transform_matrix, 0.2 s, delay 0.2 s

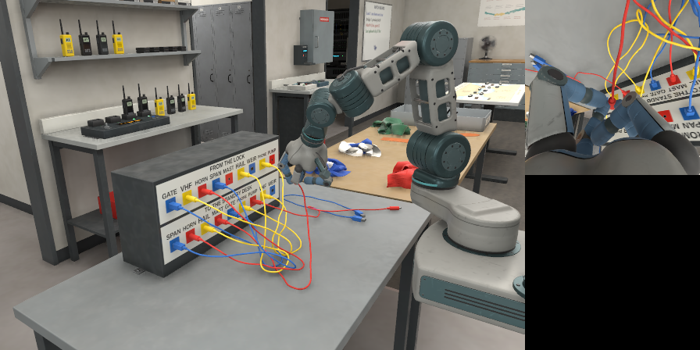R 521 22 193, 42 -29 -86, 90 24 36, 22, tips 0 -25 127, -23 0 98, 0 17 155, -18 0 156. Base. Camera -8 963 571, 54 -78 -31, -83 -56 -2
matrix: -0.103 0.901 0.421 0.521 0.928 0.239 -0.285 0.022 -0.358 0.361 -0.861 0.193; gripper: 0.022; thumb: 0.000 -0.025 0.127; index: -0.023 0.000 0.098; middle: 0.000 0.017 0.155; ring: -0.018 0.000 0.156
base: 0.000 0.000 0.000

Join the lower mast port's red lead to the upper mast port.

matrix: -0.408 0.767 0.496 0.579 0.839 0.529 -0.127 0.053 -0.360 0.364 -0.859 0.234; gripper: 0.007; middle: 0.000 -0.003 0.144; ring: 0.002 0.000 0.145
